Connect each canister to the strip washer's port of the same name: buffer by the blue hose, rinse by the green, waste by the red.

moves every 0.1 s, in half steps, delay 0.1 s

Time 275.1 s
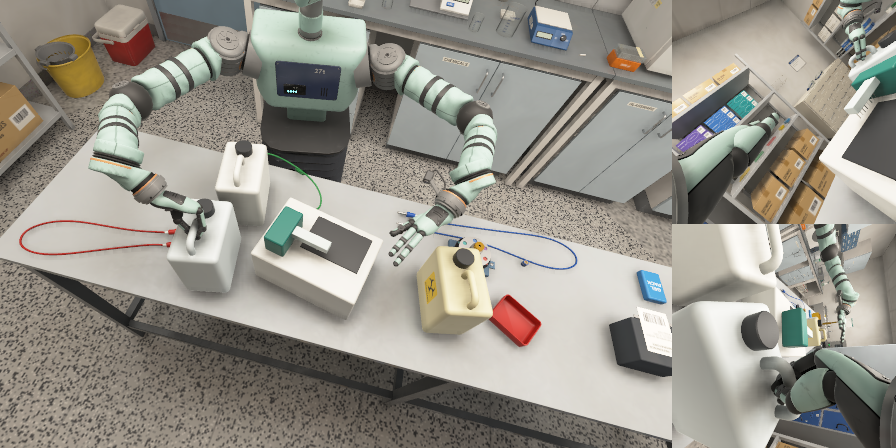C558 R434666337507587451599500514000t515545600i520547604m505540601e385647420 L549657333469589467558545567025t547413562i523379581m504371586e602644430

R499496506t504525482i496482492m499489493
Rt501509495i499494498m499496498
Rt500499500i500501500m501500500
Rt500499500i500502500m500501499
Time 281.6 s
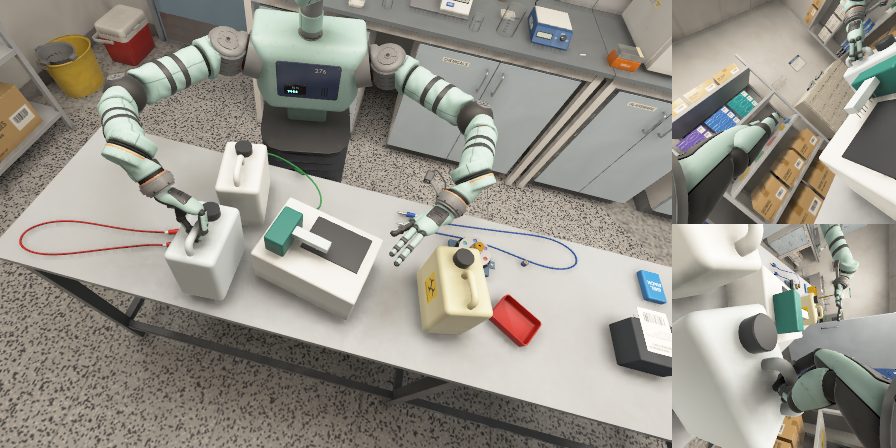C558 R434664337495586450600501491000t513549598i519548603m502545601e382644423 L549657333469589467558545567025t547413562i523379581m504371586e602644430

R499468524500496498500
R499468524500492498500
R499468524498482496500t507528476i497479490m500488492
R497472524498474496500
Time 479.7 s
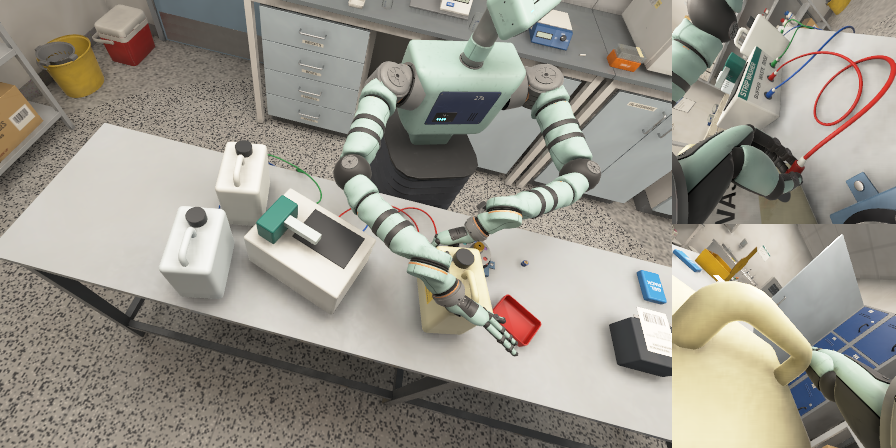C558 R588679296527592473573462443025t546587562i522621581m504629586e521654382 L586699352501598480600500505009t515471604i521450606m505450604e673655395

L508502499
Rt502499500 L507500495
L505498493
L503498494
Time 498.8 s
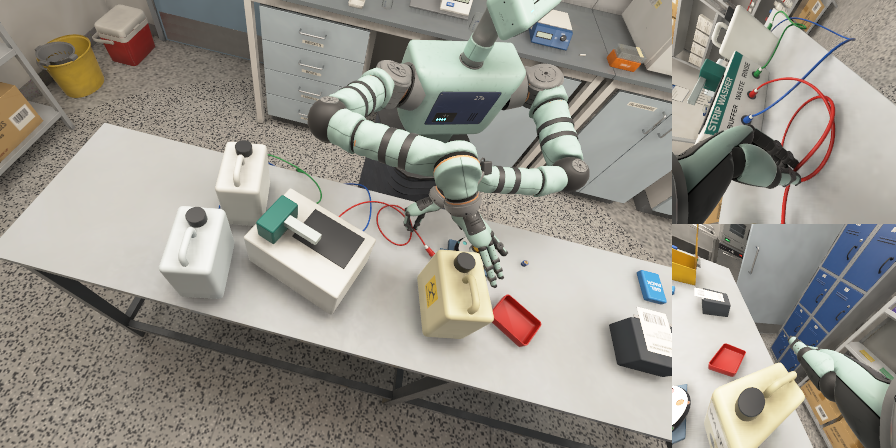C558 R581649332523597510540500408025t547587562i522621581m504629586e504624392 L571704376511597477598493518000t513469606i521455606m507457608e663654394

L492512499
L496514502
L500514502
L500510502
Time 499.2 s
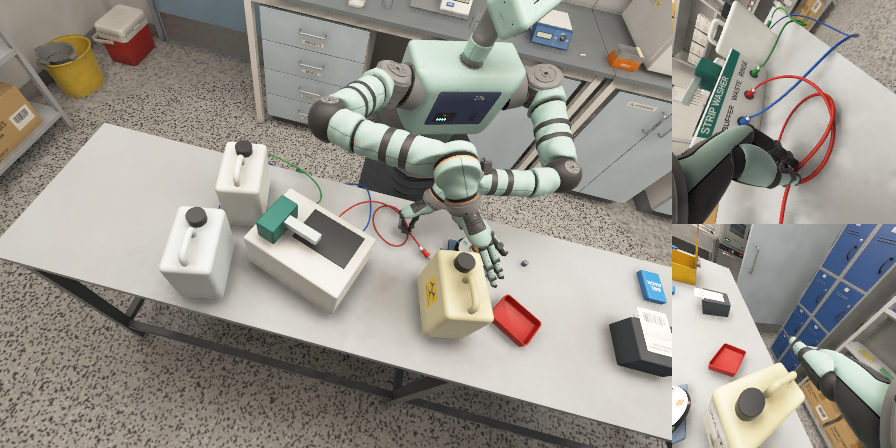C558 R581649332523597510540500408025t547587562i522621581m504629586e504624392 L569707376511597477598493517000t513469606i521455606m507457608e660656394

L500506502
Lt500493498i499502499m498502497
Lt500501499i499495500m499494498
Lt500507498i499491499m499489498
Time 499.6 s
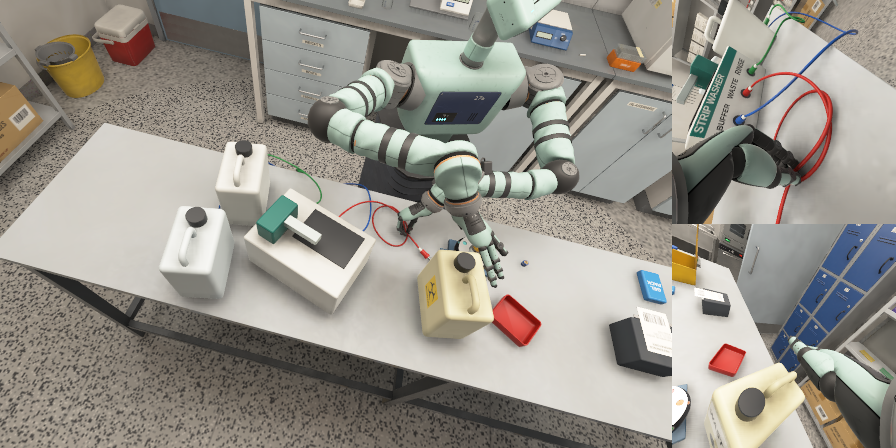C558 R581649332523597510540500408025t547587562i522621581m504629586e504624392 L568709376511597477598493518000t513468606i521455606m507457607e659657394

Lt500509498i499491499m499490498
hold
Lt499503500
Lm500499500
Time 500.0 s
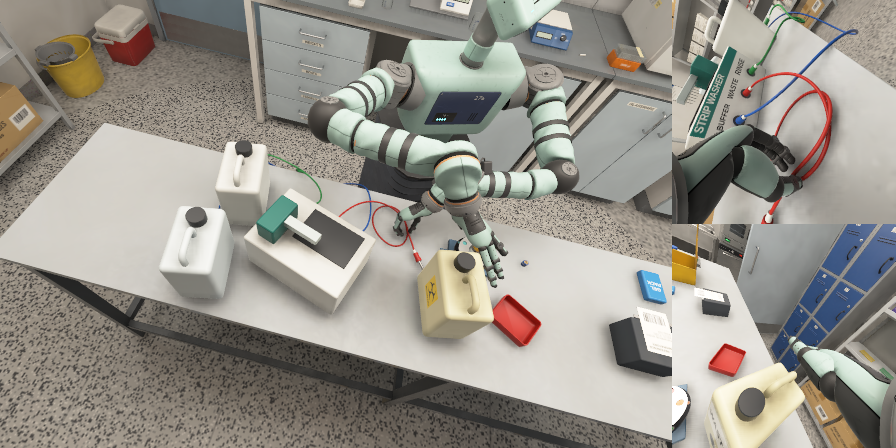C558 R581649332523597510540500408025t547587562i522621581m504629586e504624392 L568709376511597477598493518017t513475604i520446605m505446605e659657394

hold
L502486502
L502472502t500503500i500497500m500497500
L506460499t500505500i500495500m500495500
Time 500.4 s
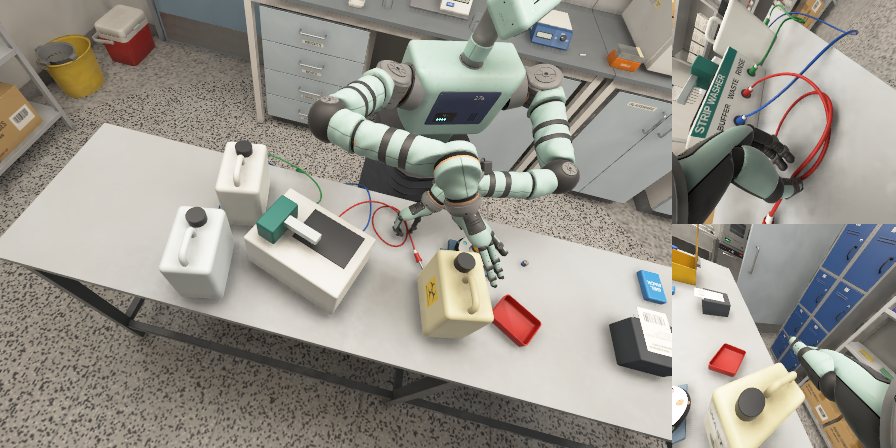C558 R581649332523597510540500408025t547587562i522621581m504629586e504624392 L568708376511597477598493518019t512476605i520445605m505445605e659657394

L511456495
L508470497
L504488502
hold
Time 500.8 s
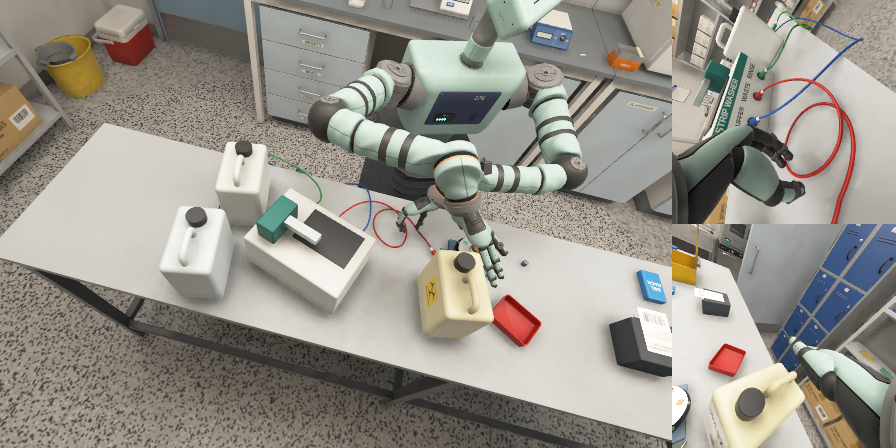C558 R581649332523597510540500408025t547587562i522621581m504629586e504624392 L569701375511597477598493518028t512481605i520440605m505440605e661652394

hold
L515498494500492500500t501497500i500502500m500502500
L528498485502484502500t501496499i500501500m500501500
L541500479502480502500t501492499i500503500m500503500
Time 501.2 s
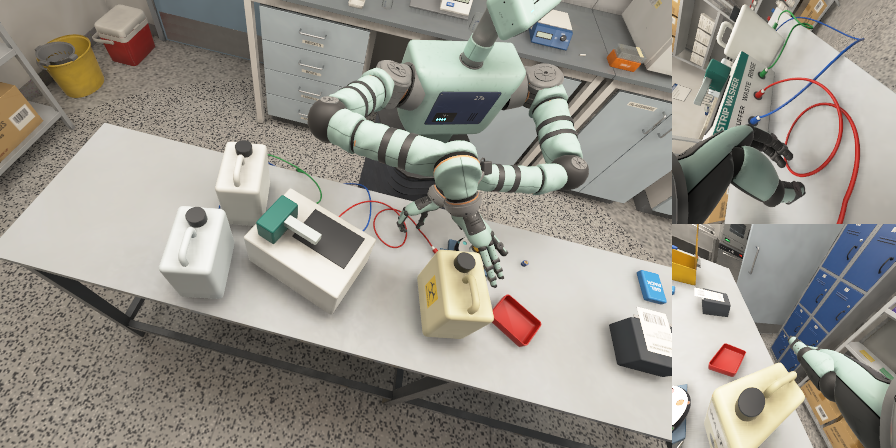C558 R581649332523597510540500408025t547587562i522621581m504629586e504624392 L571700374512597478598493520028t512481605i520440605m505440605e662651394

L550502471502476502500t500499500i500500501m500500501
L552502468502474504500t500497500i500501500m500501500
L552500468500474504500t500503500i500501500m500501500
L550500471500476502500
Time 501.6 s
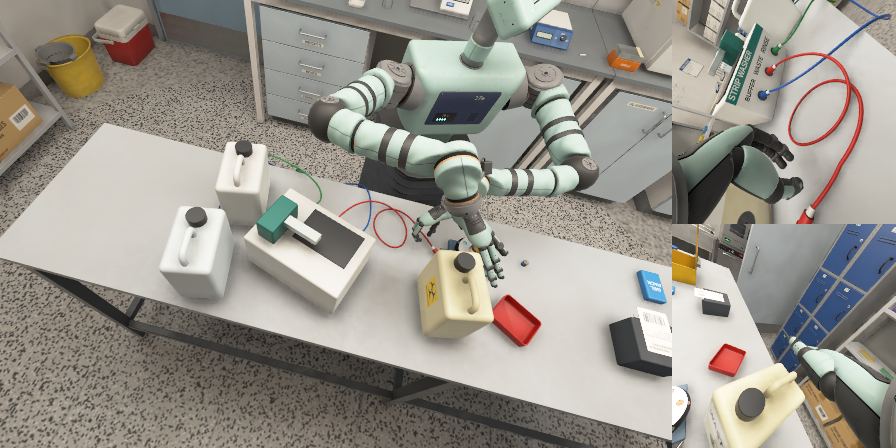C558 R581649332523597510540500408025t547587562i522621581m504629586e504624392 L580701368513597481593495537022t513476604i520442606m505442605e670652394

L543500477502480502500
L530500483500486502500
L517498490500492500500
L508498497500496500500
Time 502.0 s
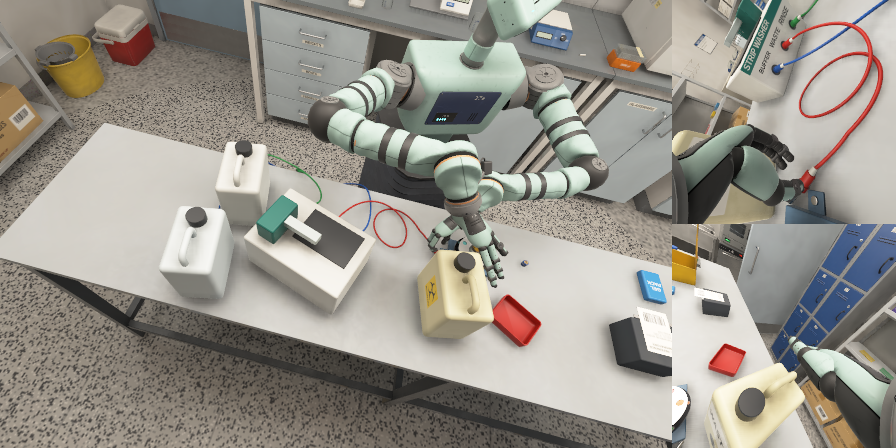C558 R581649332523597510540500408025t547587562i522621581m504629586e503624392 L589702362513598484586497550023t513478604i520443605m505443605e676652395

L504498500500498500500
hold
hold
L502508504500502500500
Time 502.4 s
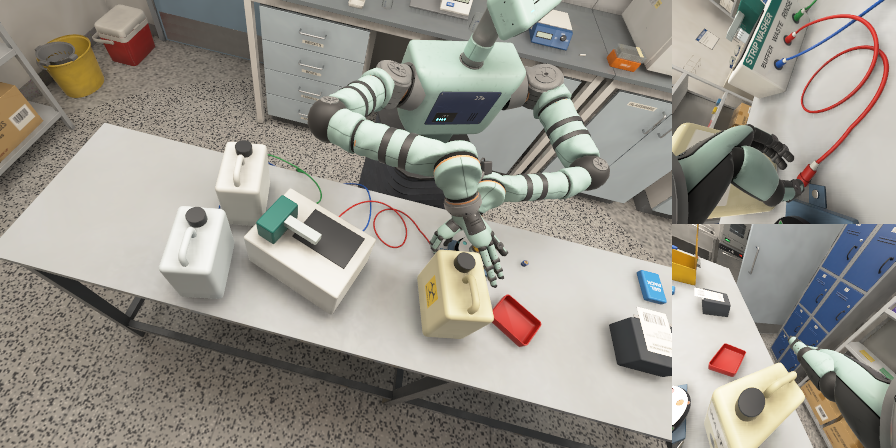C558 R581649332523597510540500408025t547587562i522621581m504629586e503624392 L590702361514598484585496552023t513478604i520443605m505443605e677652395

L500518504500504500500
L500522502498504500500
L502520500498504500500
L502518502
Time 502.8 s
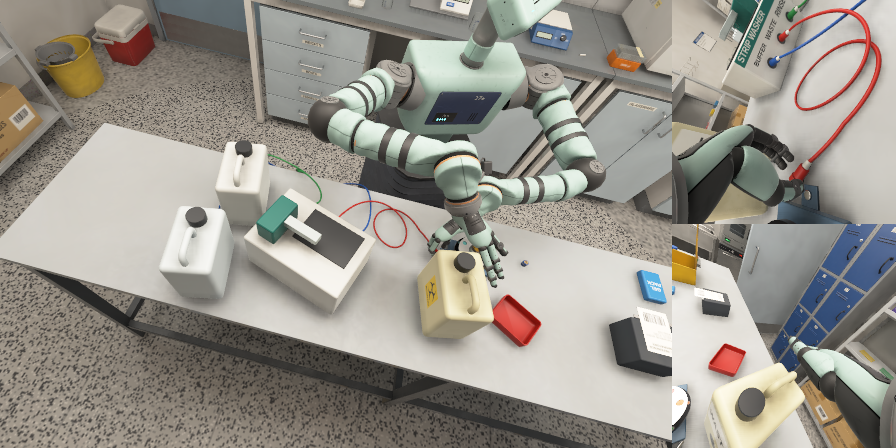C558 R581649332523597510540500408025t547587562i522621581m504629586e503624392 L590707361514598483587496550023t513478604i520443605m505443605e676655396

L502516502
L502512502
L502508504
L502508502t500500501
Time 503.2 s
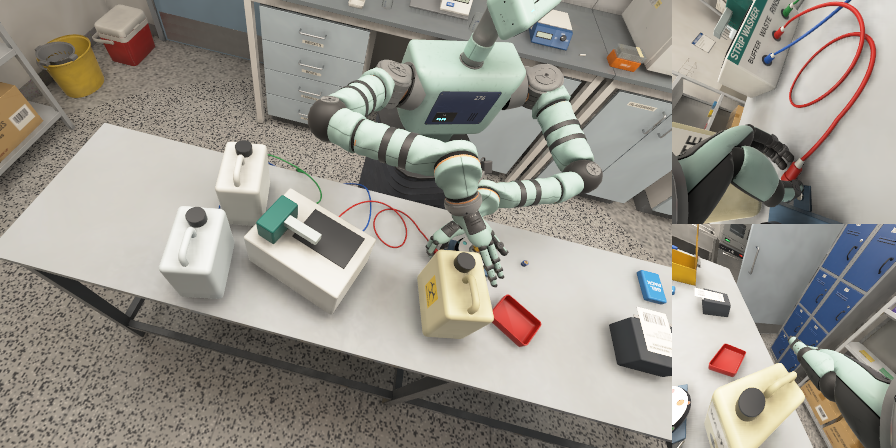C558 R581649332523597510540500408025t547587562i522621581m504629586e503624392 L590709361514598483587496550023t512478604i520443605m505443605e676657396

Lt501497501i500505500m500505500
hold
Lt502496500i500505500m500505500
Lt501496500i500505500m500505500
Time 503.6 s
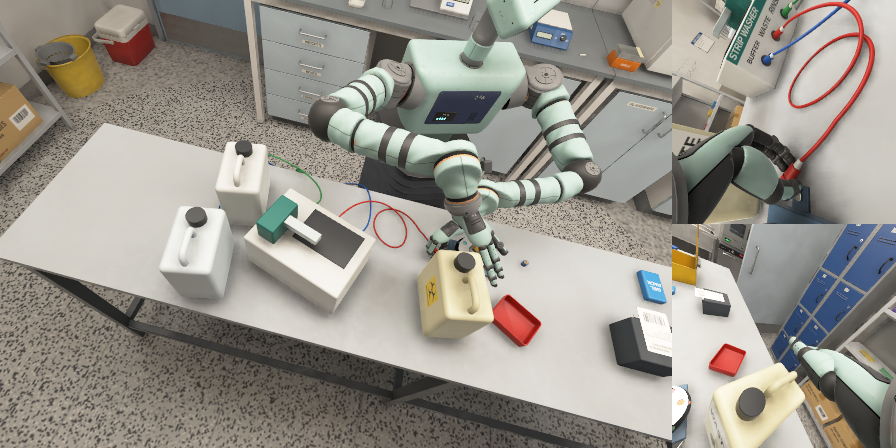C558 R581649332523597510540500408025t547587562i522621581m504629586e504624392 L590710361514598484587496550017t511477604i520447605m505447605e676657396

Lt501495500i500505500m500503500
Li500506500m500499500
Lt501494500i500506500
Lt501493500i500500499m500499500
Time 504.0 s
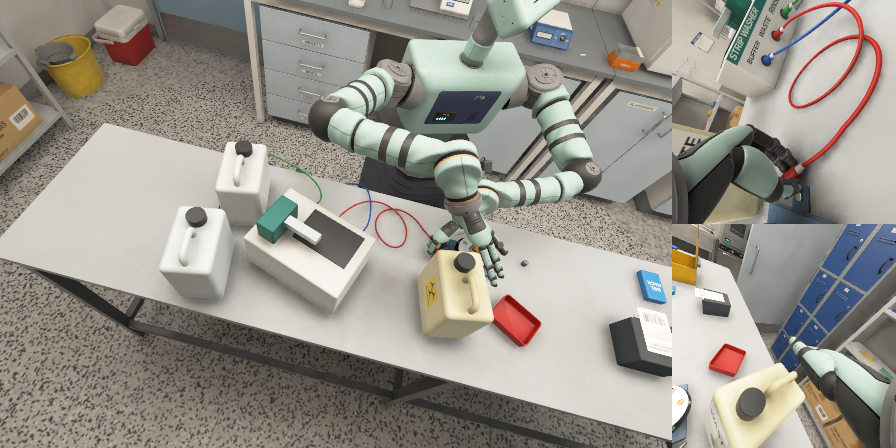C558 R581649332523597510540500408025t547587562i522621581m504629586e504624392 L590710361514598484587496550014t511476605i520452606m505448606e676657396

Lt502494499i499503499m500503499
Lt502487496i498506497m500507498
Lt503480492i498510496m500509496
Lt503479492i498511496m499509496
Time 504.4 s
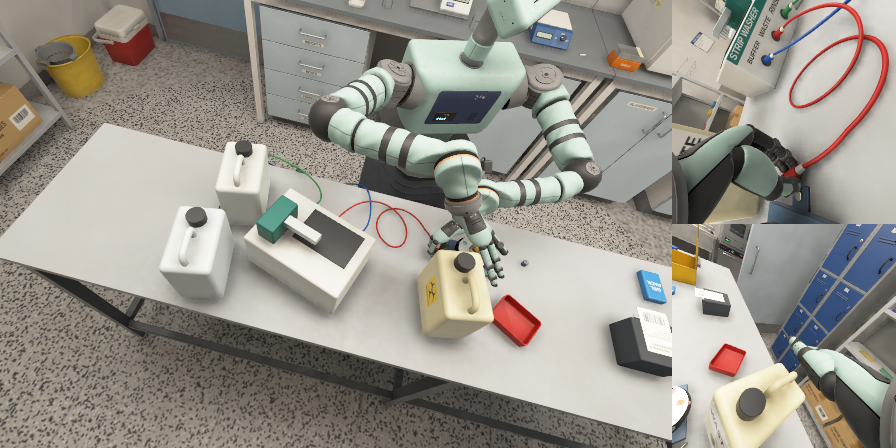C558 R581649332523597510540500408025t547587562i522621581m504629586e504624392 L590710361514598484587496550011t511475605i520453605m506449605e676657396

Lt504479492
hold
Lt503481493
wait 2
L504502500
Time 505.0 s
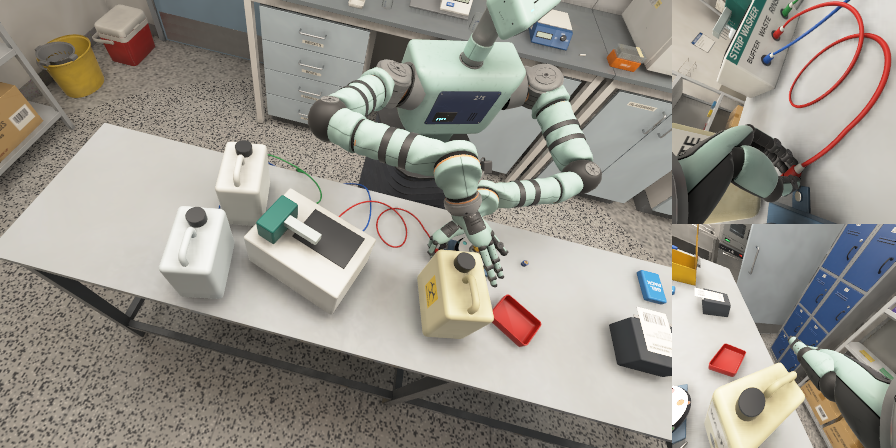C558 R581649332523597510540500408025t547587562i522621581m504629586e504624392 L590710361514598483587496550009t511473604i521453606m505450605e676658396

L504496500
L502490500
L500486502
L498484504t502486496i497509497m500506498
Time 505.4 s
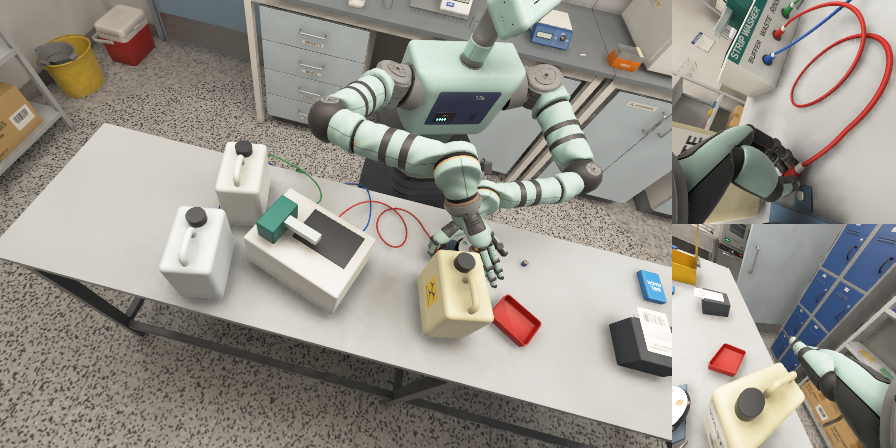C558 R581649332523597510540500408025t547587562i522621581m504629586e504624392 L590709361514598484587496550009t512473604i521453606m505450605e676657396

L498486504
L500492502
hold
hold
L500490500502508502500
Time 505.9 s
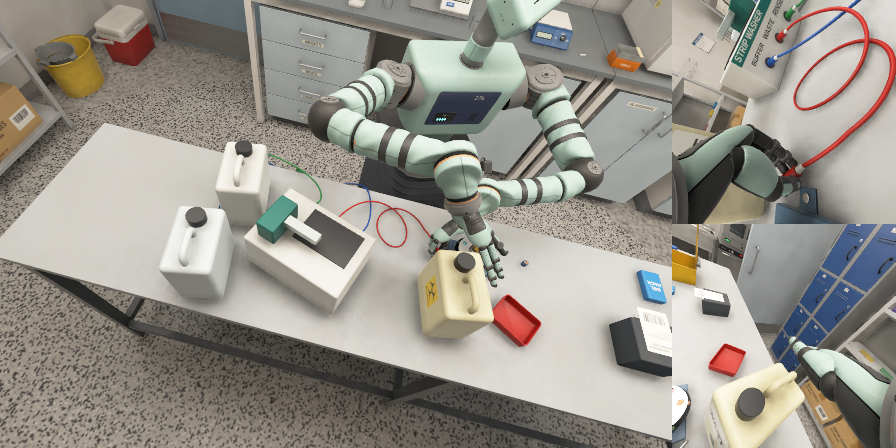C558 R581649332523597510540500408025t547587562i522621581m504629586e503624392 L590707361514598483587496550010t511474605i520453606m505450605e676656396

L496482498504518502500
L495478493504526504500
L495478491504530504500
L497476494504530504500
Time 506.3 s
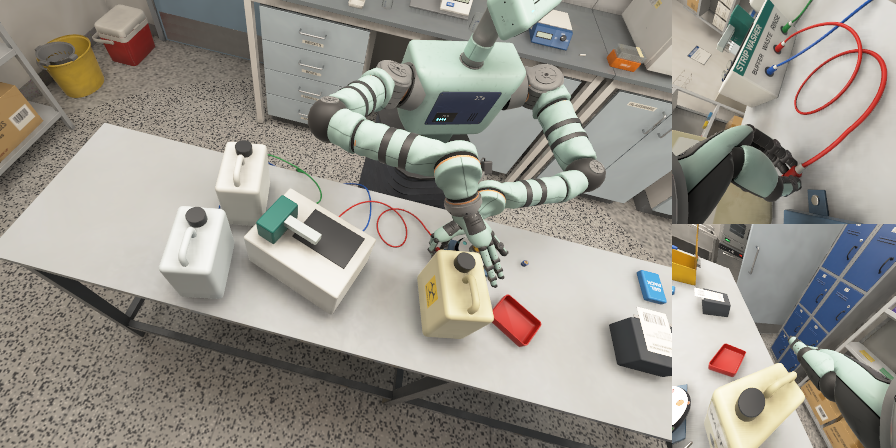C558 R581649332523597510540500408025t547587562i522621581m504629586e503624392 L588705360510598484592497538010t511474605i520453606m505450605e676655396

L497476494504530504500t502484495i499509496
L495480491504524504500t502485495
L497484492502516502500
L499490494500510502500
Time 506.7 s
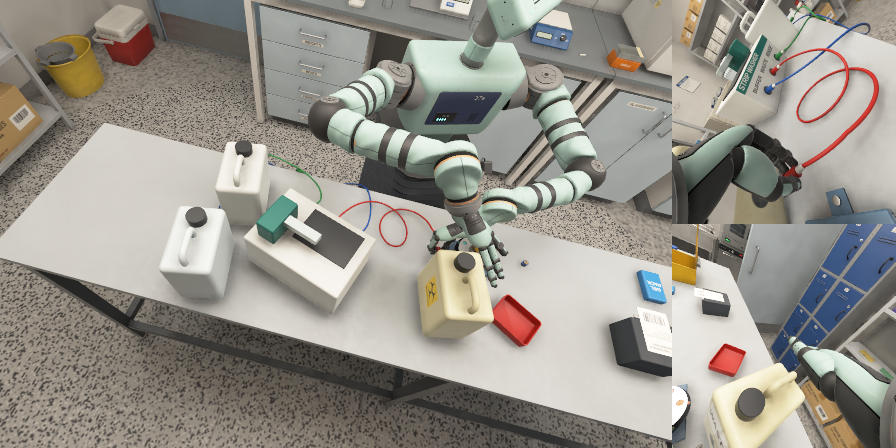C558 R581649332523597510540500408025t547587562i522621581m504629586e503624392 L587700357504599486598499518010t511474605i520453606m505450605e675654395

L500494496
L502496498
hold
L502498502
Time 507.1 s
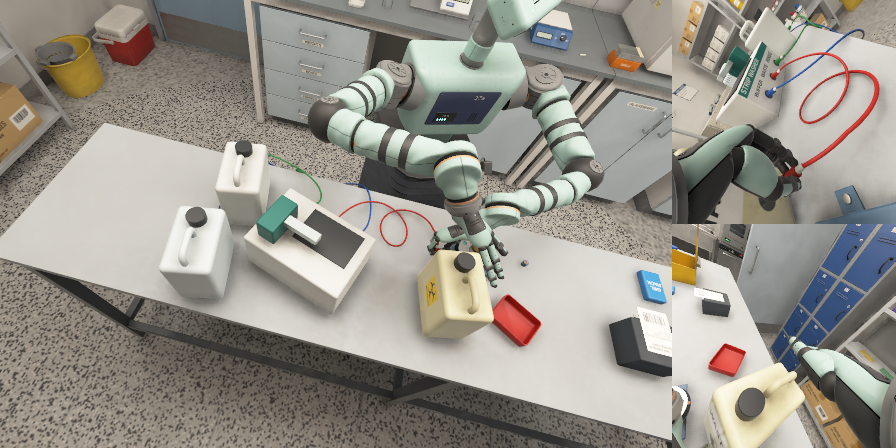C558 R581649332523597510540500408025t547587562i522621581m504629586e503624392 L586699356502599486599500513010t511474604i521453606m505450605e675654395

hold
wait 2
R506504487492494499500
R510512467484486500500 L502496502498500500500
R512520451480482500500
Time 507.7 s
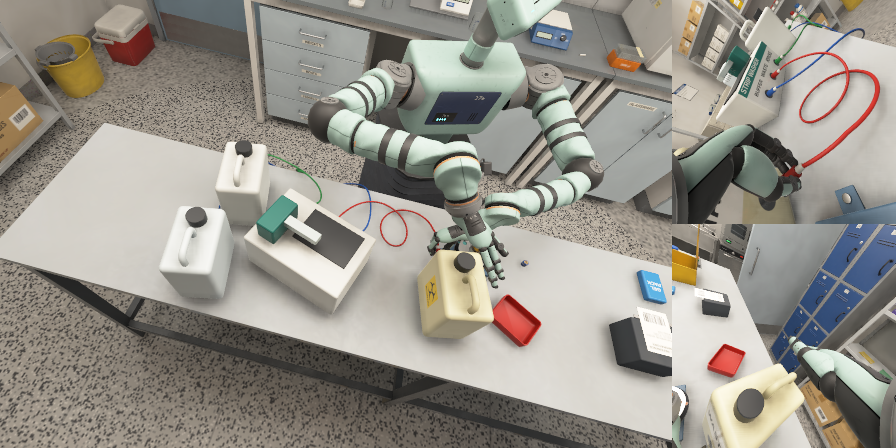C558 R582650330523597508542498409025t547587562i522621581m504629586e504625391 L586699356502599486599500513010t511474604i521453606m505450605e674655395

R515524441474478499500 L502498500498498500500
R515526437472476499500
R515528437470476499500 L502496502
R515528437470476501500
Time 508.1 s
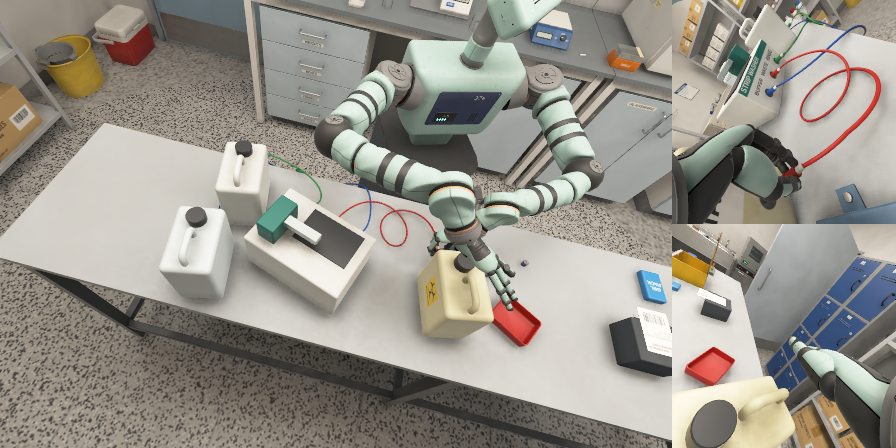C558 R584655317523597495556483419025t547587562i522621581m504629586e508633387 L587700355503599484599500514010t511474604i521453606m505450605e675654395

R515526437470476501500
R515530441474478499500
R512536447478482499500
R507542457484488498500
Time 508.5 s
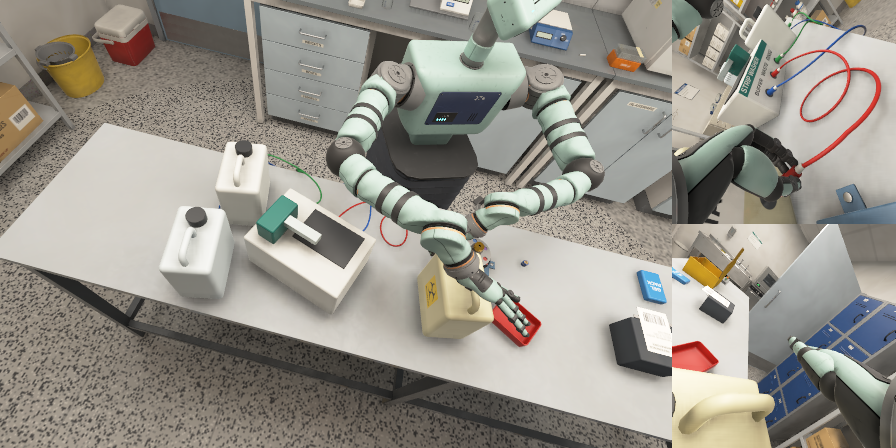C558 R587662302525595479569467436025t547587562i522621581m504629586e516644382 L587699355503599484599500514010t511474604i521453606m505450605e675654395

R504544468492494499500
R502542480
R501536490
R500528498
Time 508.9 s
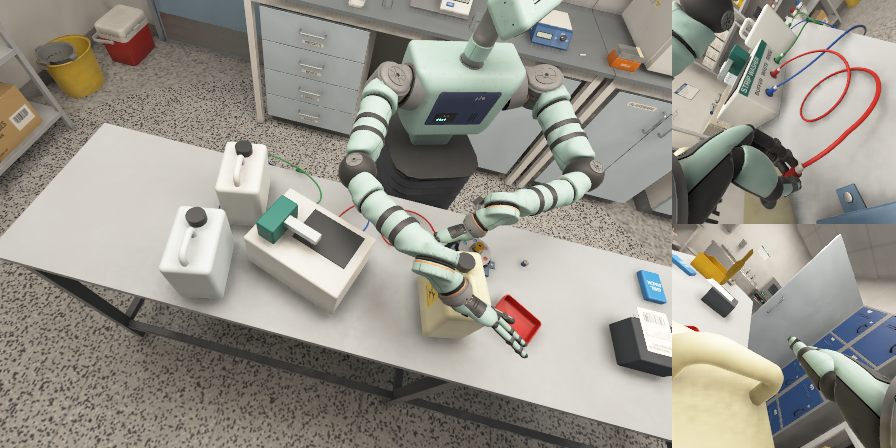C558 R588673294527593474573463443025t547587562i522621581m504629586e524651380 L587699355503599484599500514010t511474604i521453606m505450605e675654395

R502520502
R502512502
R502506504
R502500504
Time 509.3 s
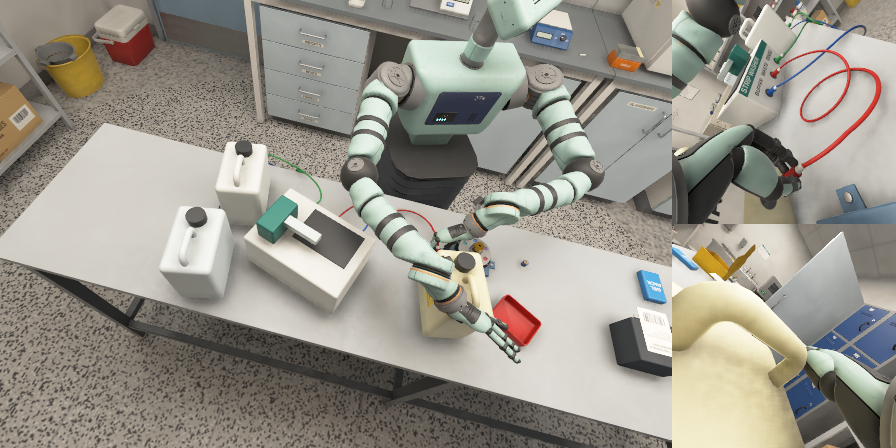C558 R588678293527593474573463443025t547587562i522621581m504629586e525654380 L587699355503599484599500514010t511474604i521453606m505450605e675654395

hold
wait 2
L502496502
R501496506 L502496498
L500496496
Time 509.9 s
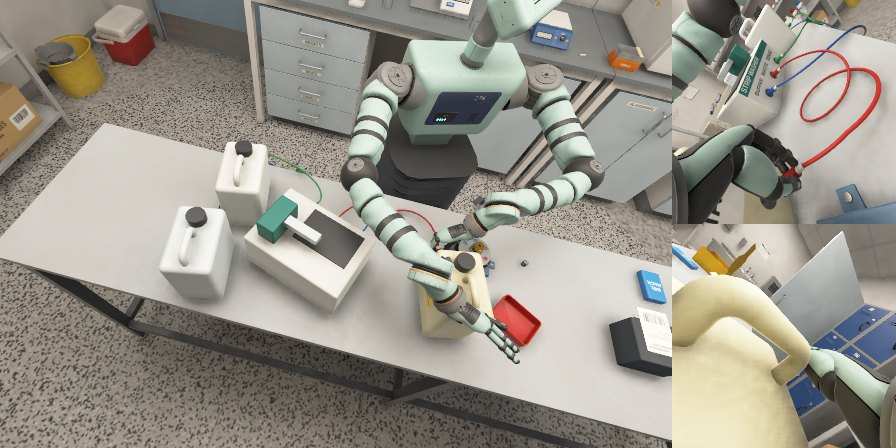C558 R588679293527593474573463442025t547587562i522621581m504629586e525654380 L587699355503599484599500514010t511474604i521453606m505450605e675654395

R501496508 L500496496
L500496496
L500496496
R501496506498500500500 L500496496
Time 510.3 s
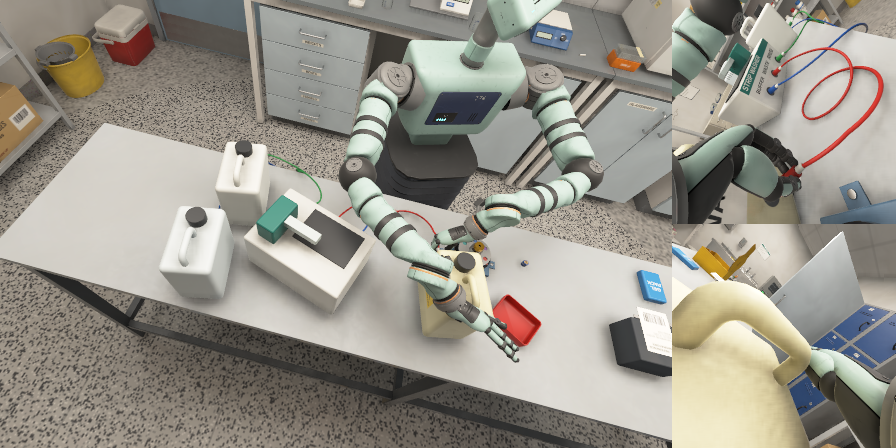C558 R588679293527593474573463442025t546587562i522621581m504629586e524655381 L587699354503599484599500514010t511474604i521453606m505450605e674654395

L500498498
L502498498
L504496496
R504498504 L502496496
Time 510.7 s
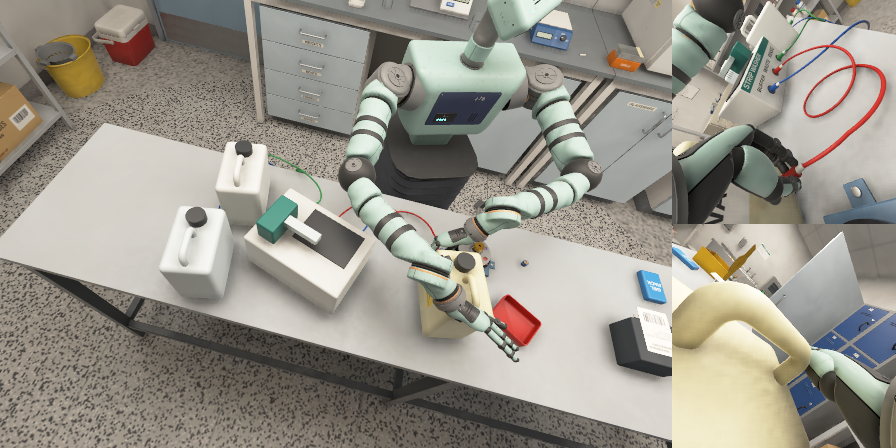C558 R588679293527593474573463442025t546588562i522621581m504629586e523655381 L587699352503599484599500514010t511474604i521453606m505450605e673655395

L500500498
R503498506 L500498498
Rt502499500 L498496496t502484495i497510496m500507497
R502496504500500500500t503499500 L502496504t502482494i497511496
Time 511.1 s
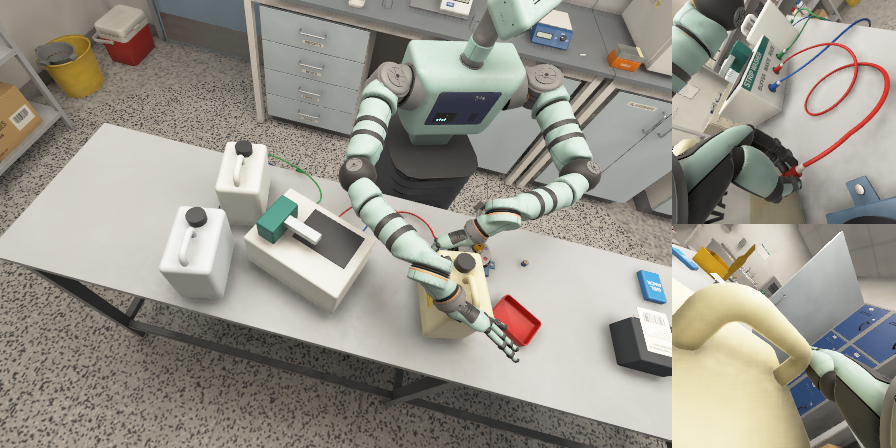C558 R588679293527593475573463442024t545588562i522621581m504629586e524655381 L586700351503599485599500514010t512474605i521453606m505450605e672655395

Rt504499500 Lt501481493m500508496
Rt504499500
Li497511495
hold
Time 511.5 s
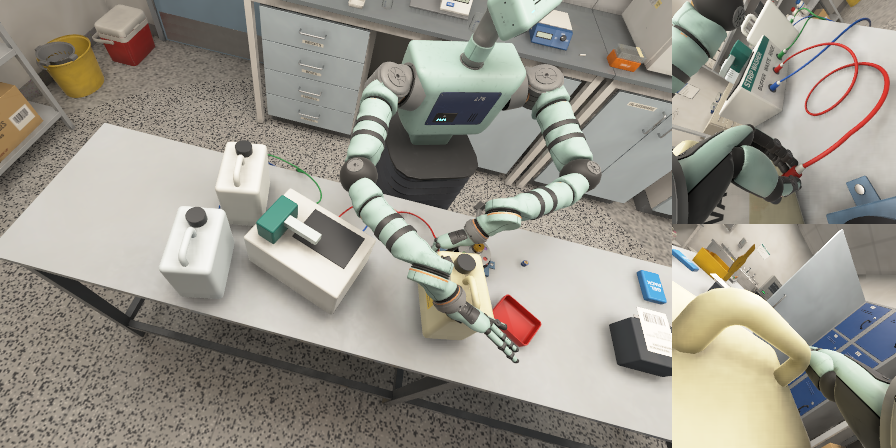C558 R588679293527593476573464442025t547587562i522621581m504629586e524654381 L586700351503599484599500514009t511474604i521454606m506450605e673655395

Rt503499500
Rt502499500 Lt502485496i498508497m499505498
R503496508 L504494504
R503498510t502499500 L504492502
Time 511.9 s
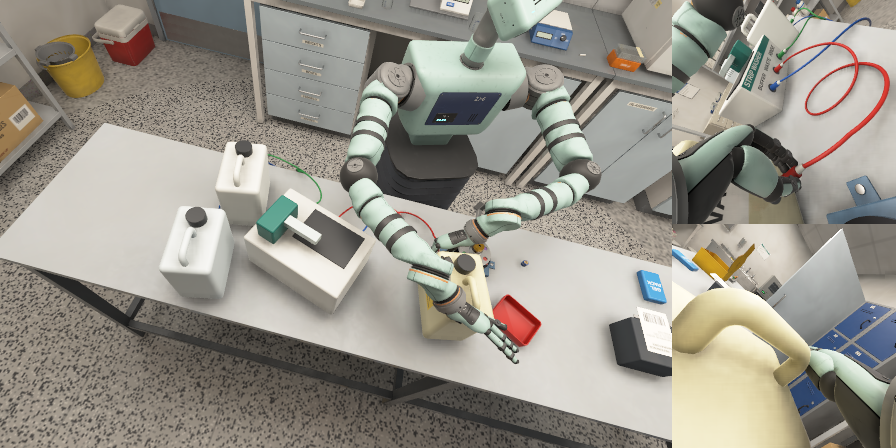C558 R588679293527593476573464442025t547587562i522621581m504629586e524654380 L586700351503599484599500514010t511474605i520454606m506450605e673655395

L504494502
R503498512 L504496502
L502498504
Rt505498500 L500500504
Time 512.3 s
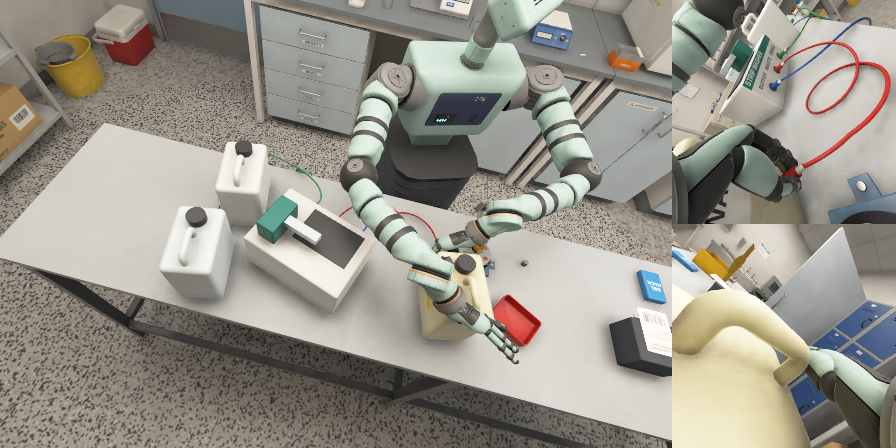C558 R588678293527593477573464441025t545588562i522621581m504629586e524654380 L587700350503599485599500514010t511474605i520453606m506450605e673655395

L498496502
Rt505498500 L498492500
Rt505498500 L502492500
L504492500t502484495i498510496
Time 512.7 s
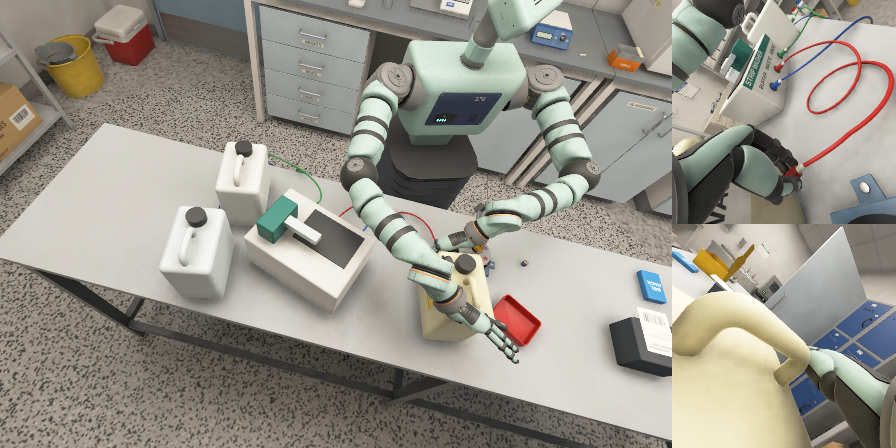C558 R588678293527594478573465441025t546588563i522621581m504629586e524654380 L586700350503599485599500514010t512474605i520453606m506450605e672655395

R505502511t505498500 L506496501t502482494i497511496m499507497
Rt505498500 L506498501t502480493i497511495
Rt506498500 L502500500i497512495m499508496
L500498500
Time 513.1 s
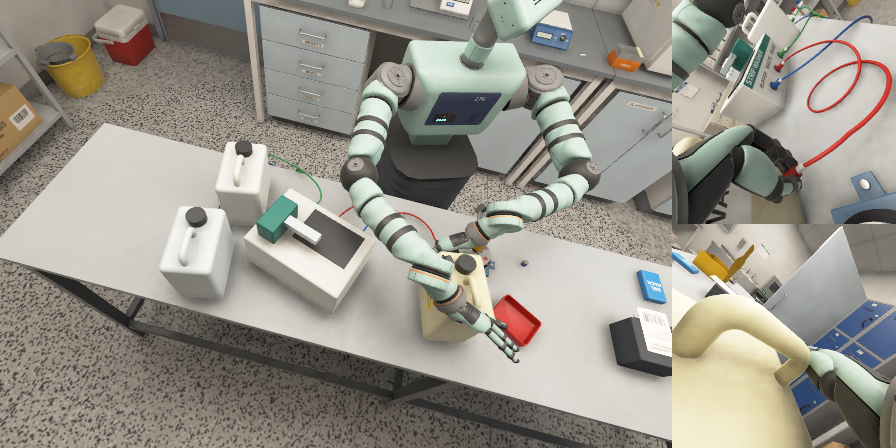C558 R588678293528594478573465441025t546587563i522621581m504629586e524653380 L587700349503599485599500514010t512474605i520453606m505450605e672655395

L500496500
L498494500
L500494500
R503508510 L504494500
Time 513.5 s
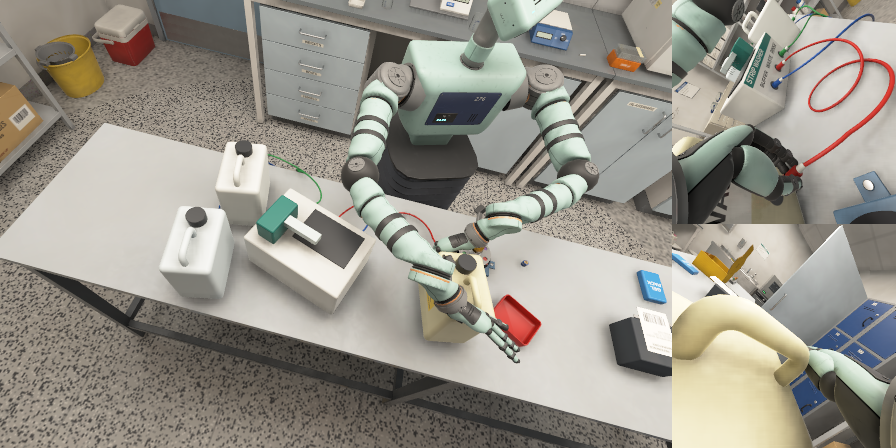C558 R588677293528594479573465441025t545588562i522621581m504629586e525653380 L586700349503599485599500514009t513474605i521453606m505451605e671655395

Rt507497500
hold
Rt508496500 L502496502
hold
Lt500480492m500506497
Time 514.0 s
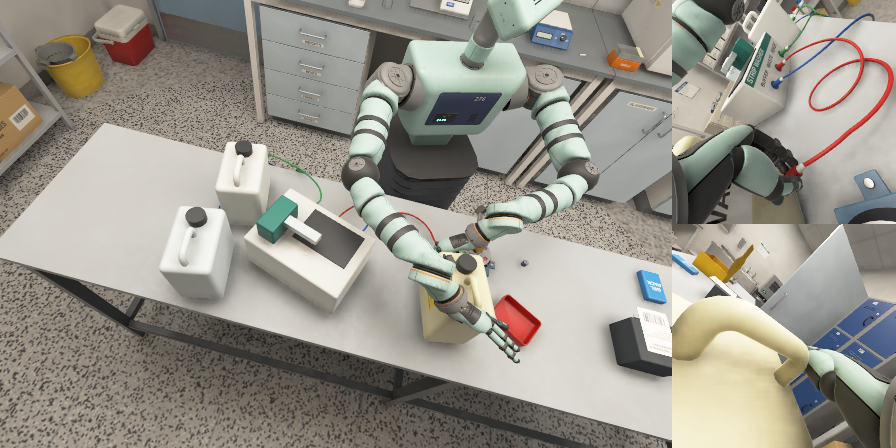C558 R588677293528594480573466440025t546588562i522621581m504629586e525653380 L586700348503599485599500514009t513474605i521453606m505451605e671655395

Rt506497501
Rt507497501
hold
Rt507497500
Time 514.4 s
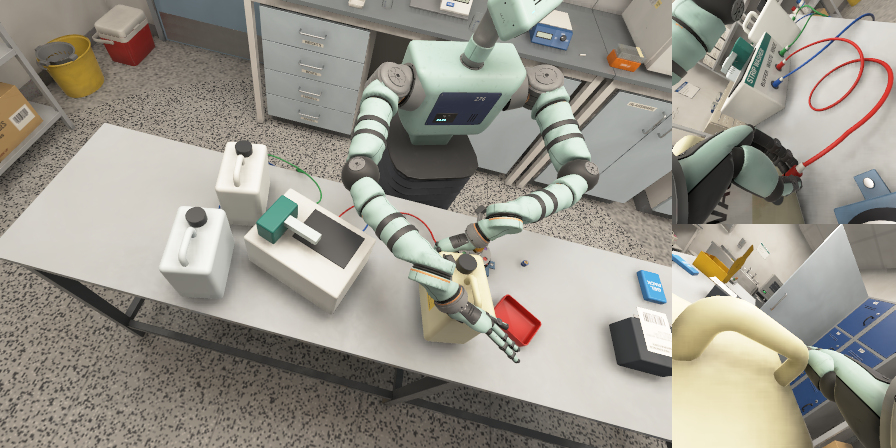C558 R588677294528594480573466440025t547587563i522621581m504629586e525653380 L586700348503599485599500514009t512474604i521453606m506451604e671655395

hold
Rt507497500
hold
hold
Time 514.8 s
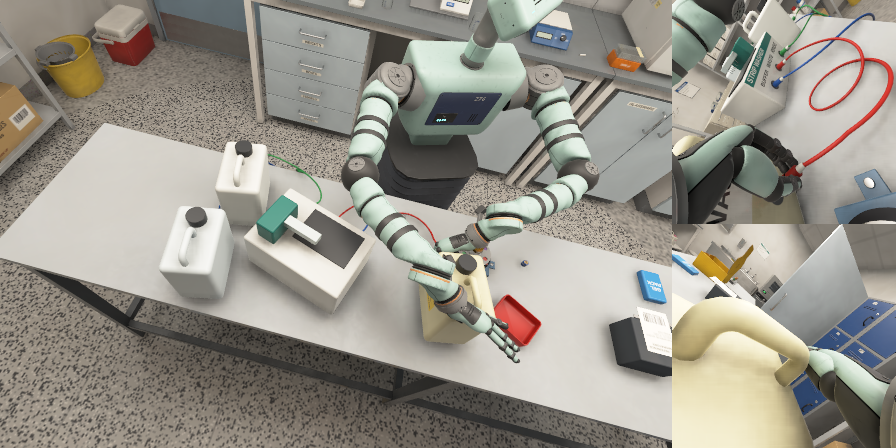C558 R588677294528594480573466441026t548587563i522621581m504629586e525653380 L586700348503599485599500514009t512474604i521453606m506451604e671655395

Rt505497500
Rt507497500
Rt506497500
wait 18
Rt506497500
